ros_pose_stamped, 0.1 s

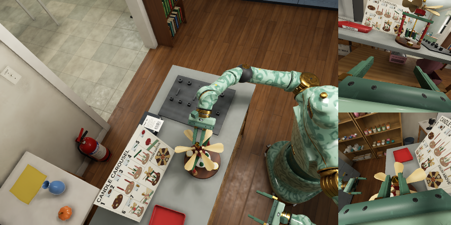R 667 48 290, 30 79 -54, 93 -36 0, 20. L 432 289 17, 87 -47 -17, -47 -88 4, 110. Base. Camera 598 398 1263, 18 -46 -87, -98 1 -20
right_pose: {position: {x: 0.6674, y: 0.0480, z: 0.2903}, orientation: {x: -0.723, y: -0.497, z: -0.395, w: 0.272}}
right_gripper: {position: 0.0200}
left_pose: {position: {x: 0.4322, y: 0.2887, z: 0.0169}, orientation: {x: 0.743, y: -0.176, z: 0.622, w: 0.171}}
left_gripper: {position: 0.1100}
base: {forward: 0.0000, left: 0.0000, turn_left: 0.000}

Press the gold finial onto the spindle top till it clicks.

right_pose: {position: {x: 0.6671, y: 0.0484, z: 0.2857}, orientation: {x: -0.725, y: -0.498, z: -0.393, w: 0.270}}
right_gripper: {position: 0.0000}
base: {forward: 0.0000, left: -0.0001, turn_left: 0.000}
